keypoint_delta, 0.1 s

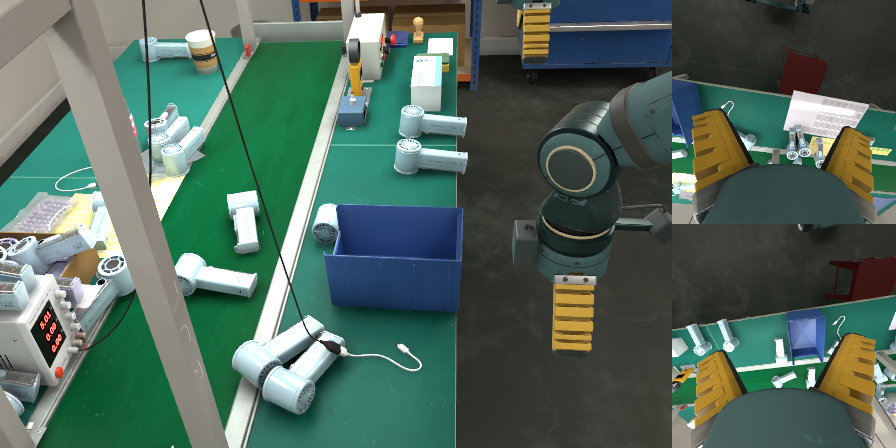R 260 442 987, 0 100 0, -14 0 -99, 87. L 196 530 517, 0 100 0, -14 0 -99, 87. Camera 1629, -5 61 79, 100 8 0

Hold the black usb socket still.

R500508500499500496501500504 L500508500501500504499500496
